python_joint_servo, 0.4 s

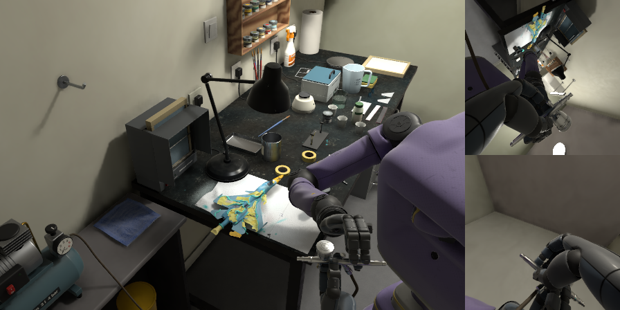R joints 69 20 -53 111 -4 -9 66, 540 71 353, 43 89 -17, 10 14 98, 4, tips 17 32 105, 26 51 106, 7 51 107. L joints 84 23 -62 62 -4 84 -81, 580 56 346, -23 -46 86, 45 73 52, 8, tips 17 -28 106, 26 -52 107, 7 -52 107. Torso joints 204. Camera 905 391 891, -32 -75 -58, -91 40 -2
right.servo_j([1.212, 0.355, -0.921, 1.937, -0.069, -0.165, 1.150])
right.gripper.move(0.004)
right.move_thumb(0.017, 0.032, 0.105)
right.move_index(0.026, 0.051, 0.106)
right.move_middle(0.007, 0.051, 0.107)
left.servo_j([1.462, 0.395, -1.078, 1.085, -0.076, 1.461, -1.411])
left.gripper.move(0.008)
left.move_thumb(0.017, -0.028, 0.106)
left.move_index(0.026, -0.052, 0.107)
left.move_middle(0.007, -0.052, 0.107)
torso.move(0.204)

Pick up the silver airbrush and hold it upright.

right.servo_j([1.212, 0.356, -0.922, 1.937, -0.069, -0.164, 1.150])
right.gripper.move(0.000)
right.move_thumb(0.023, 0.068, 0.083)
right.move_index(0.026, 0.025, 0.091)
right.move_middle(0.007, 0.036, 0.100)
left.gripper.move(0.000)
left.move_thumb(0.018, -0.037, 0.103)
left.move_index(0.026, -0.045, 0.104)
left.move_middle(0.007, -0.048, 0.105)
